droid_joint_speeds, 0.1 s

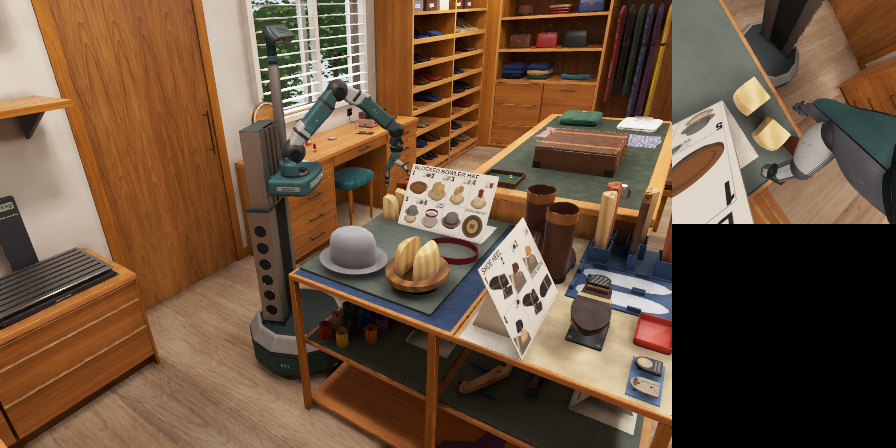R joints -29 36 97 47 -144, 539 233 960, 60 -7 -80, -79 9 -60, 96, tips 16 11 124, 25 134 108, 4 142 112. Torso joints 674. Base. Camera 764 -1877 1698, -24 87 -42, 97 24 -6

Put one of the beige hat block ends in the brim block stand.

[0.01, 0.10, -0.03, -0.07, -0.01, 0.00, -0.001, -0.025, 0.000, 0.000, 0.010, -0.010, 0.000, 0.000, 0.000, 0.000, 0.000, 0.000, 0.00]
